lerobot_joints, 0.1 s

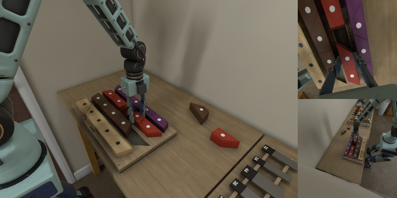R joints 4 29 13 117 -12 37 -72, 442 49 58, -4 -2 -100, 100 0 -4, 44. Torso joints 382. Base. Camera 137 -432 537, 50 65 -57, 78 -62 -3
{"j1.pos": 3.7, "j2.pos": 29.1, "j3.pos": 13.3, "j4.pos": 117.3, "j5.pos": -12.3, "j6.pos": 37.3, "j7.pos": -71.8, "grip.pos": 32, "t1.pos": 382.5, "forward.pos": 0.0, "left.pos": 0.0, "turn_left.pos": 0.0}

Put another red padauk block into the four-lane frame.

{"j1.pos": 3.3, "j2.pos": 28.6, "j3.pos": 12.9, "j4.pos": 118.9, "j5.pos": -13.0, "j6.pos": 35.0, "j7.pos": -71.0, "grip.pos": 25, "t1.pos": 382.5, "forward.pos": -0.1, "left.pos": 0.0, "turn_left.pos": 0.0}
